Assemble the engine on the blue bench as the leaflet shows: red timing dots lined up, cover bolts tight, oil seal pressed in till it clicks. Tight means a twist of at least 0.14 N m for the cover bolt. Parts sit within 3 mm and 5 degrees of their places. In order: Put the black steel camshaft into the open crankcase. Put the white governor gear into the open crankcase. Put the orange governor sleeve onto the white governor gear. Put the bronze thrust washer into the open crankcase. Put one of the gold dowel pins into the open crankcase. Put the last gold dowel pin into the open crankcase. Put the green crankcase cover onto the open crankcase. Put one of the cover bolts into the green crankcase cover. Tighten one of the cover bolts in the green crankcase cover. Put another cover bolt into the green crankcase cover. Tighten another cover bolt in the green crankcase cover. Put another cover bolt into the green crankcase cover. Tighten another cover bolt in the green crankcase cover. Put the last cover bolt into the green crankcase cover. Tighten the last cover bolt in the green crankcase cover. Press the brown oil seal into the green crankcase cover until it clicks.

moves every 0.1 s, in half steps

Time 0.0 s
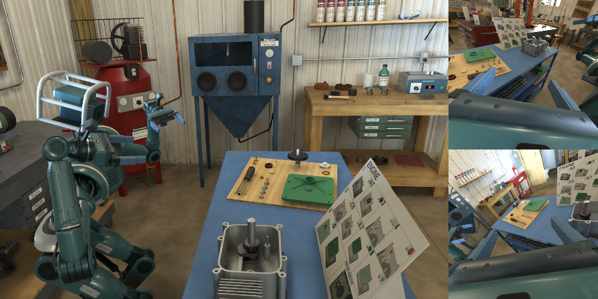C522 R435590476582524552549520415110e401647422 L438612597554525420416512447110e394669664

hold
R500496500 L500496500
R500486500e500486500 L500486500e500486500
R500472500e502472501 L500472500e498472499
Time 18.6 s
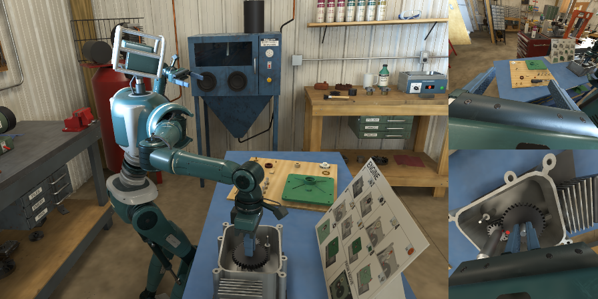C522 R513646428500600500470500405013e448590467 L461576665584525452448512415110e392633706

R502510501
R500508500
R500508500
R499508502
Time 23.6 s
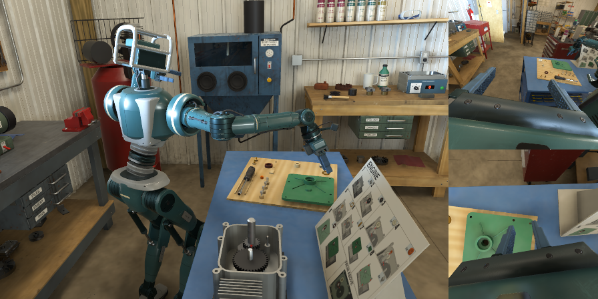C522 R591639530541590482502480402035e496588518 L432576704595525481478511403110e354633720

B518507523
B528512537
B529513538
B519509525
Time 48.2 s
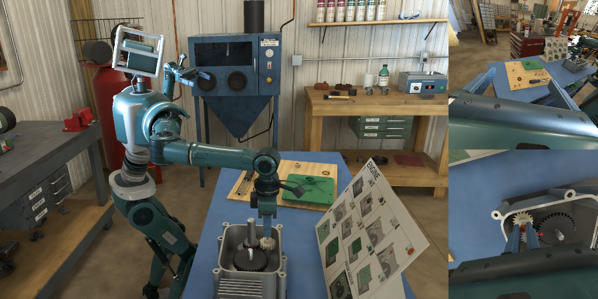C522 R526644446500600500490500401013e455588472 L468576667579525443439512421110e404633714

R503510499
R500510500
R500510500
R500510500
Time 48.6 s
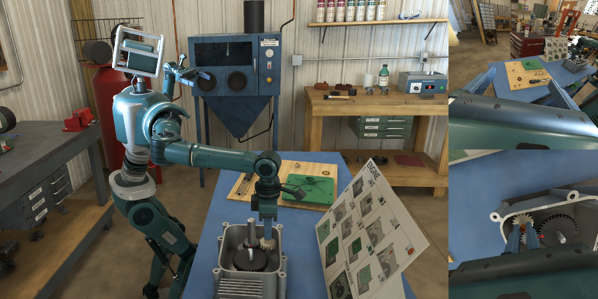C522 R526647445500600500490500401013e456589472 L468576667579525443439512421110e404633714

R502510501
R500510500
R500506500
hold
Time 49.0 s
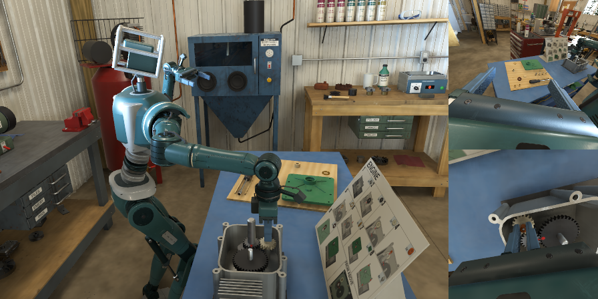C522 R526648446500600500490500401013e456589472 L468576667579525443439512421110e404633714

hold
R500502500502500501510
R500502500502500501509
R500502500500500500500
hold
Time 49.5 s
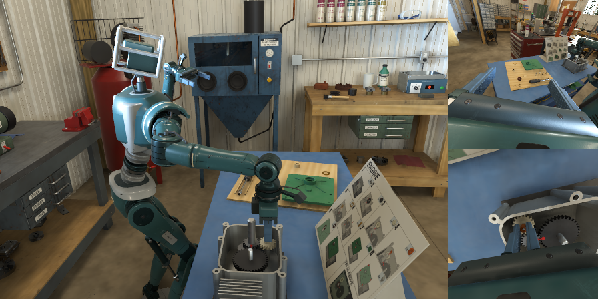C522 R526648446500600501490501401013e456589472 L468576667579525443439512421110e404633714

hold
hold
hold
hold
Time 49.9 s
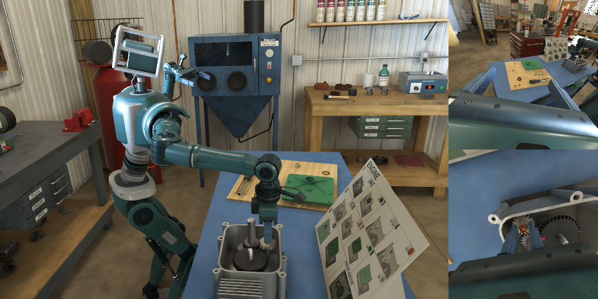C522 R526648445500600501490501401022e456589472 L468576667579525443439512421110e404633714

R500484500
R500458500
R514442505495500494511
R537440516485502483500e491498499
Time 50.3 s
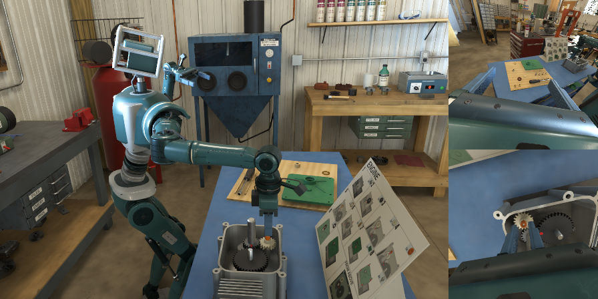C522 R527641446501600499490500401026e456587472 L468576667579525443439512421110e404633714

R558454525478504475515
R568472528476506471500
R570492529476506471504
R572506530477504470500
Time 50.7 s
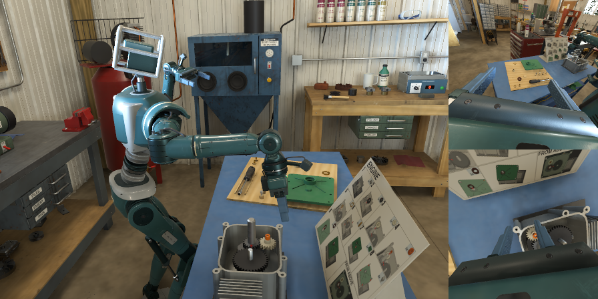C522 R541634452520596482485485402045e455587472 L468576667579525443439512421110e404633714

R566516528481502475500
R552520524487502484500
R532518517492500490500
R514510507
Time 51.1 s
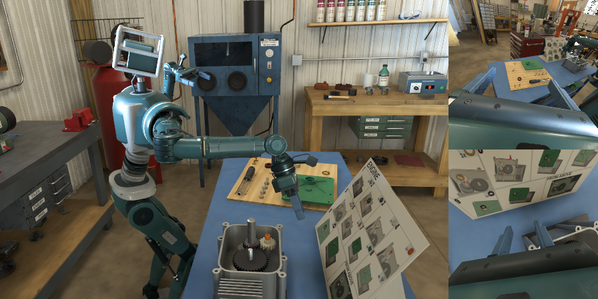C522 R552638457533590472481477405045e458587472 L468576667579525443439511421110e404633714

hold
hold
hold
B501500503
B502502514
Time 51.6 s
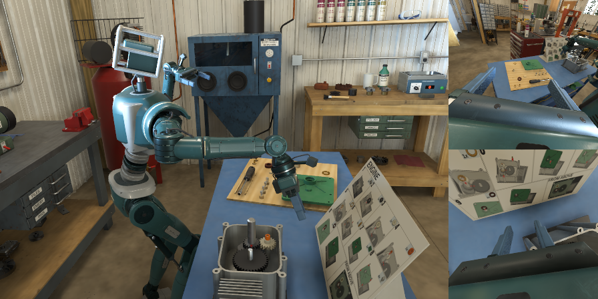C522 R552639457534590472481477405045e459587473 L468576667579525443440512421110e403633714

B504504529
B507506543
B509507555
B511508564
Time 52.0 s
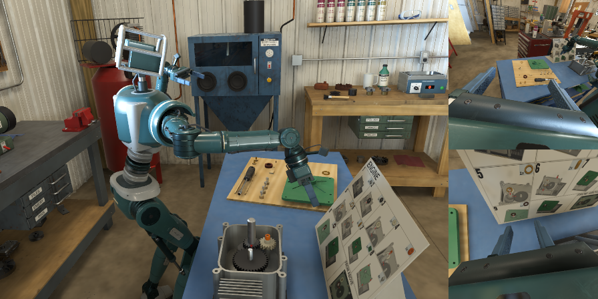C522 R568639479537590476492477403045e473587483 L460576677585525453449512415110e390633717

B511509571
B511509574
B511509573
B511509568
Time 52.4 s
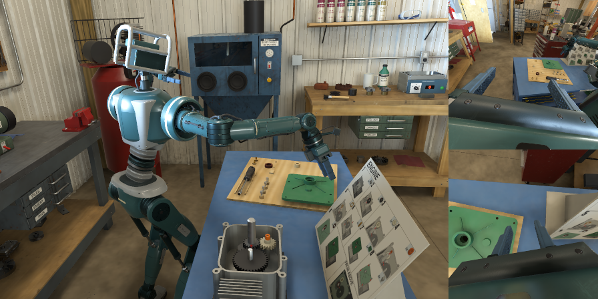C522 R591638522541590484513477404045e497587506 L442576693593525472469512406110e366633716

R500500500 B510508561
B508507551
B506505538
B504503523
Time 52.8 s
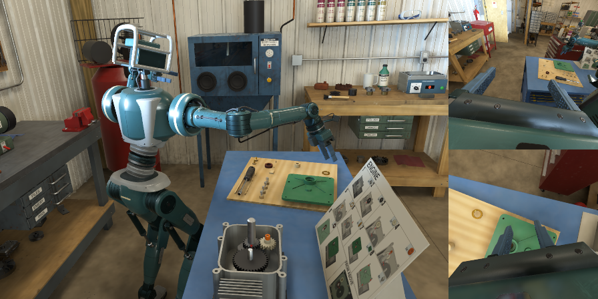C522 R601638557543590491528477407045e511587526 L428576702596525487484511402110e348633713

B502501509
hold
hold
hold
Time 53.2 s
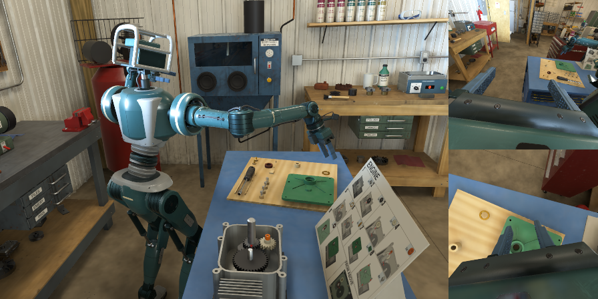C522 R602638560543590491530477407045e512587528 L426576703596525489485512402110e347633713

hold
R506504526501500506500
R512510552503500514500
R519522579503498524500
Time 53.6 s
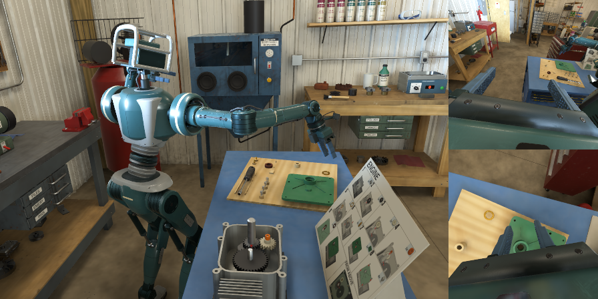C522 R603639565539592492531479407045e517588532 L426576703596525489485512402110e347633713

R521530590506498531500
R518542590507498536500
R515554581507498536500
R510572563506498533500
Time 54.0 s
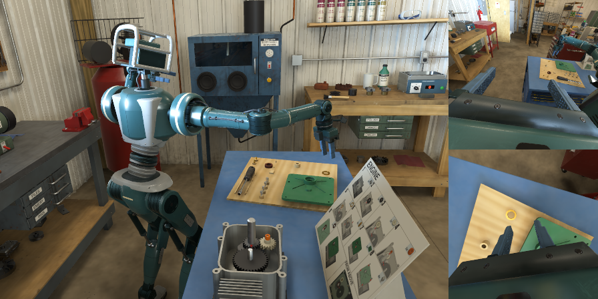C522 R607648584514599497536492407045e532596551 L426576703596525489486512402110e347633713

R505586545505498528500
R503580524502498518500
R502560508
R501532498502500501500
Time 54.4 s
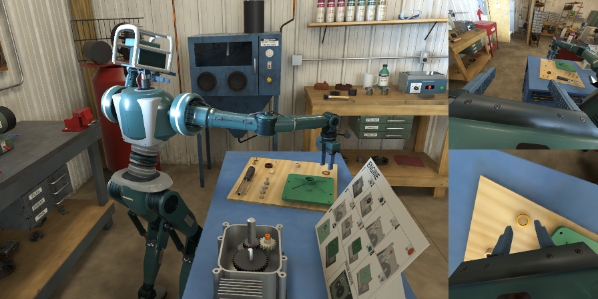C522 R607664591500600499538499408045e537602565 L426576703596525489486511402110e347633713

R501510498
R500500500
hold
hold
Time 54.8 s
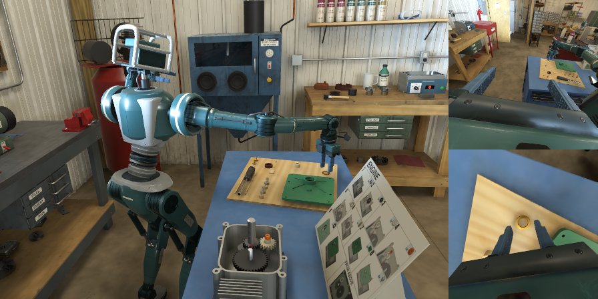C522 R607665590500600500538500408045e537603565 L426576703596525489485512402110e347633713

hold
hold
R501500498
hold
hold
R500500500
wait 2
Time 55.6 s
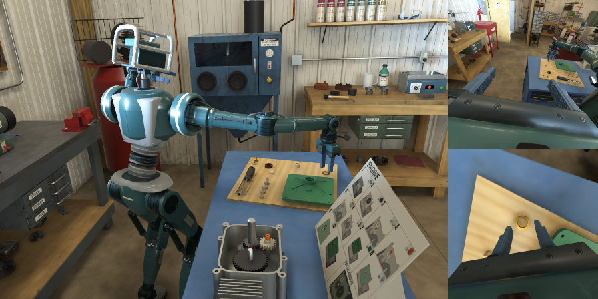C522 R607665590500600500538500407045e537603565 L426576703596525489485512402110e347633713

R499512502
R501522503
R501526503
R499522502
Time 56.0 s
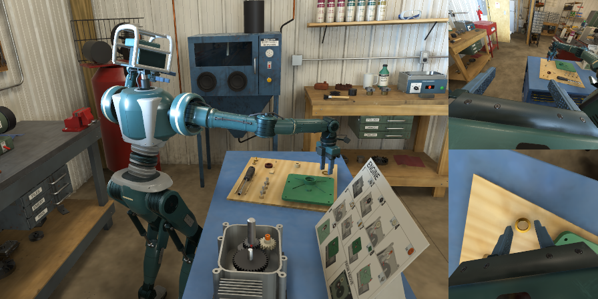C522 R607669591500600500538500407045e537604566 L426576703596525489485512402110e347633713

R500512500
hold
hold
R500500500500500500460
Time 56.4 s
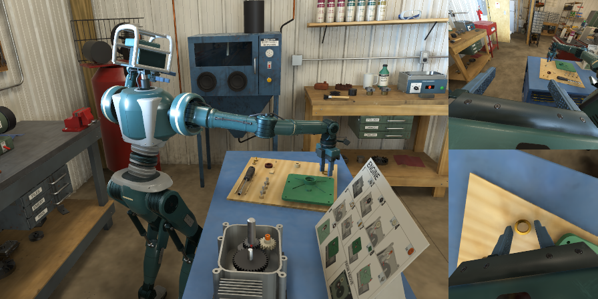C522 R607671590500600500538500407045e537604566 L426576703596525489485512402110e347633713

R499500502500500500460
R500500500500500500460
hold
R500500500
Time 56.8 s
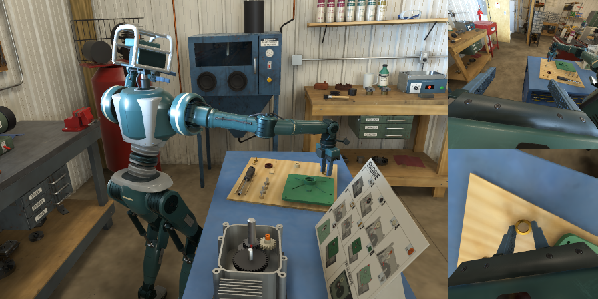C522 R607671591500600500538500407032e537604566 L426576703596525489485512402110e347633713

hold
hold
hold
R500482500
R500462500
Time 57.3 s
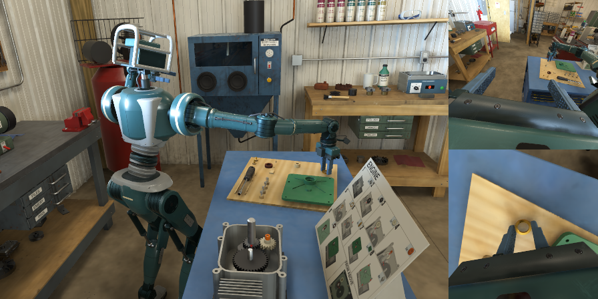C522 R607668591500600500538500407032e537604566 L426576703596525489485512402110e347633713

R498436499499500497500
R498416496497500493500
R488406489496498488500
R476406481496498485500
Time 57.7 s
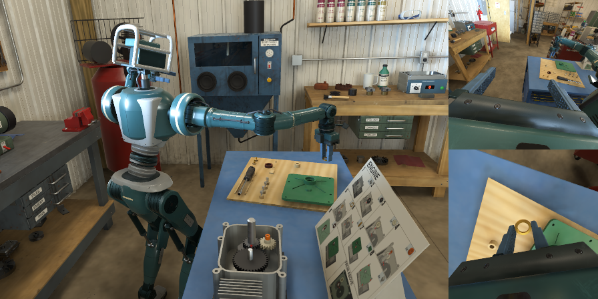C522 R606650589507600498539496408032e535599559 L426576703596525489485512402110e347633713

R463412469495498482500
R452422460496498481500
R441434452495498479500e439472409
R433446446495498479500e429476412
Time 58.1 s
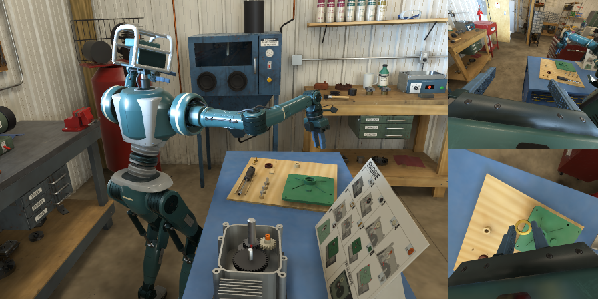C522 R595634580522597494538486409032e525592541 L426576703596525489485512402110e347633713

R427458444496500481500e422480417
R425466443495500482500e416480425
R423472442495498482500e408488429
R428478443496498485500
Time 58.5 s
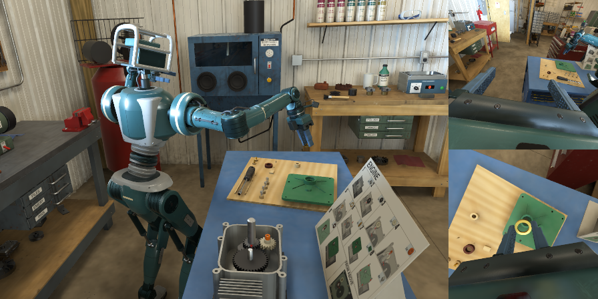C522 R579627568537593491536477410032e506588524 L426576703596525489485511402110e346633713

R441484455498500492500
R458492469
R479496485
hold
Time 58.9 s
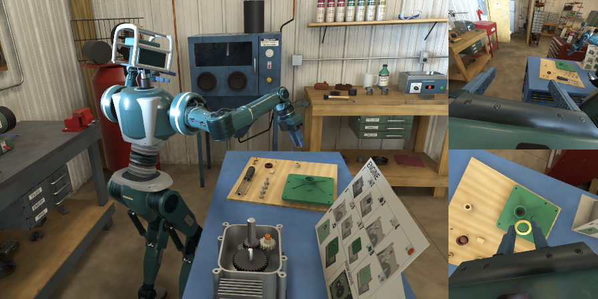C522 R571625562539592491536476410032e495587517 L426576703596525489485512402110e346633712

hold
R500502500498500499500
hold
hold
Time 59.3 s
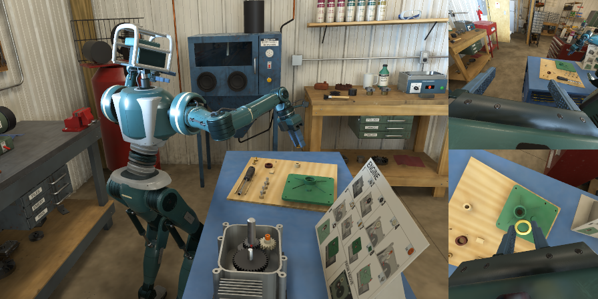C522 R571625562539592490536475410032e495587517 L426576703596525489485512402110e346633712

B499500499
B495497491
B488491476
B479485459
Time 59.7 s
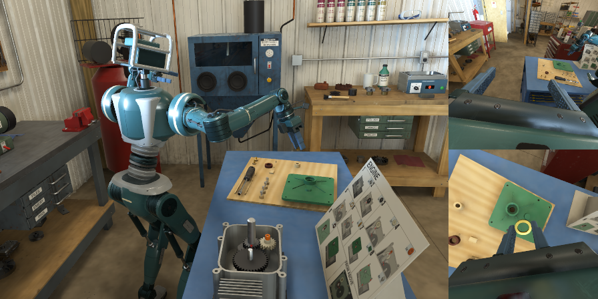C522 R569625551539591488531475408032e492587512 L431577698596525484481511402110e350633712

R502502494 B471481446
R501500496 B465478437
B463477432
B463477432
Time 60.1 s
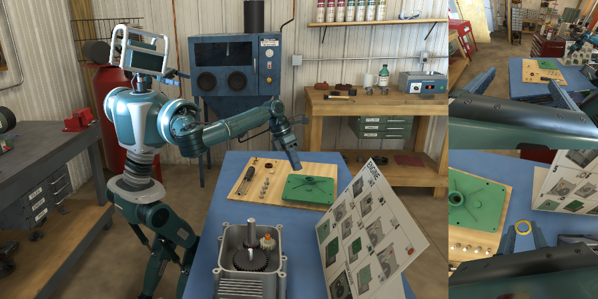C522 R556625503536592482513475404032e474587482 L448576674591525466463512408110e369633704

B466479437
B472482447
B479487460
B488492477
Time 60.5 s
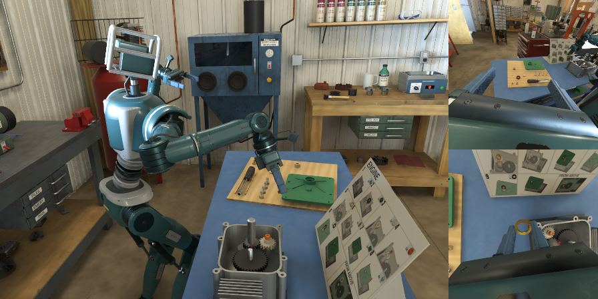C522 R539625469533592477499476403032e452587458 L457576654585525454450512414110e386633694

B495496489
B496493484
B491487469
B486481458
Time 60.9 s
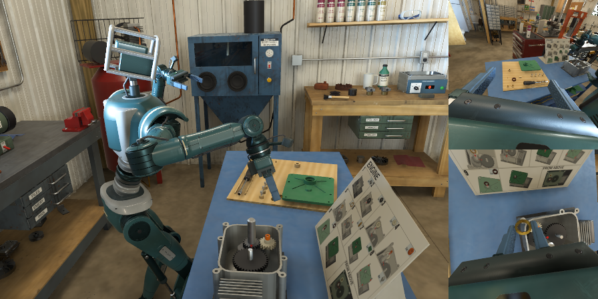C522 R532625456531591474493475403032e446587451 L462577646582525448444511418110e392633690

B486481459
B490487472
hold
hold
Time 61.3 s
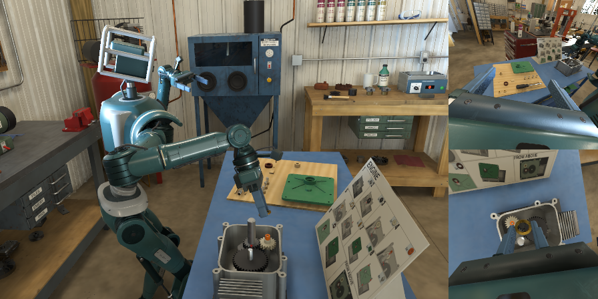C522 R523625441529592473486476404032e435587440 L467576635578525443439512422110e403633683

hold
hold
hold
hold
hold
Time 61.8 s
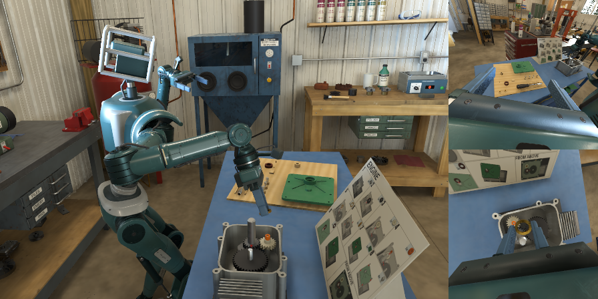C522 R524625442529592472487475404032e435587441 L467576636578525443439512422110e402633684

R491498503505500506500
R481498504513500514500
R475500505520500521500
R472504505523502526500
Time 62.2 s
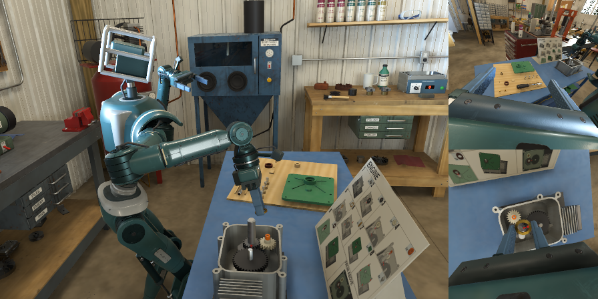C522 R520625443521596480488482402032e436586441 L467576636578525443439512422110e402633684

R472508509525502527500
R473512511523500526500
R480518508520500521500
R489524505513500514500
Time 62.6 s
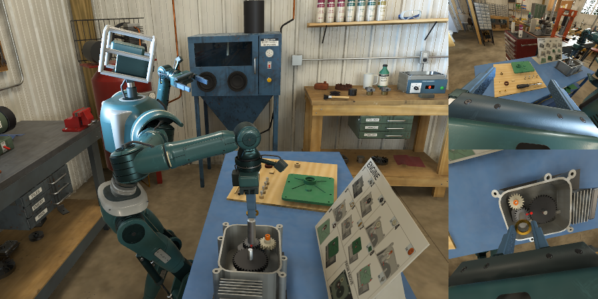C522 R515628444503600497490497401032e439586441 L467576636578525443439512422110e402633684

R496518502505500506500
hold
hold
R500500500
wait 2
